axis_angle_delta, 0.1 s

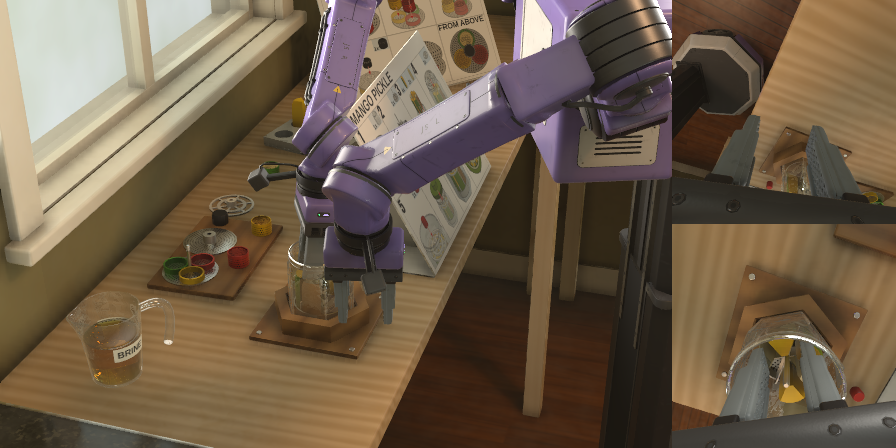R 469 103 100, 14 2 -99, 15 -99 0, 32. L 400 334 167, -2 -21 -98, 99 -12 1, 46. Base. Camera 466 1516 944, -2 -88 -48, -100 4 -3

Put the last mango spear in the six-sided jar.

right position: -1.1 -0.2 2.2
left position: 0.0 0.0 0.0
base: 0.0 0.0 0.0
